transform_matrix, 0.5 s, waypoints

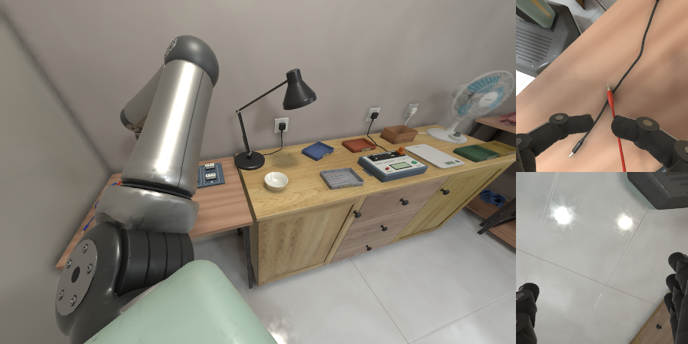R 322 -411 -5, 0 0 -100, 0 100 0, 126, tips 0 -75 145, 23 74 147, 0 74 147, -23 74 147. L 161 627 80, -29 -25 -92, -27 95 -17, 15, tips 0 18 129, 23 -100 131, 0 -15 131, -23 -102 129. Base. Head 45 38. Camera 114 62 552, 56 56 -62, 71 -71 0
right matrix: -1.000 0.000 -0.002 0.322 0.000 1.000 0.001 -0.411 0.002 0.001 -1.000 -0.005; gripper: 0.126; thumb: 0.000 -0.075 0.145; index: 0.023 0.074 0.147; middle: 0.000 0.074 0.147; ring: -0.023 0.074 0.147
left matrix: -0.919 -0.268 -0.290 0.161 -0.198 0.948 -0.250 0.627 0.342 -0.173 -0.924 0.080; gripper: 0.015; thumb: 0.000 0.018 0.129; index: 0.023 -0.100 0.131; middle: 0.000 -0.015 0.131; ring: -0.023 -0.102 0.129
base: 0.000 0.000 0.000
head: 0.786 0.664

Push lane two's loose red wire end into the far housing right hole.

right matrix: -1.000 0.000 -0.001 0.322 0.000 1.000 0.000 -0.411 0.001 0.000 -1.000 -0.005
left matrix: -0.820 -0.490 -0.295 0.150 -0.406 0.862 -0.304 0.625 0.403 -0.130 -0.906 0.041; gripper: 0.016; index: 0.023 -0.103 0.128; ring: -0.023 -0.102 0.130
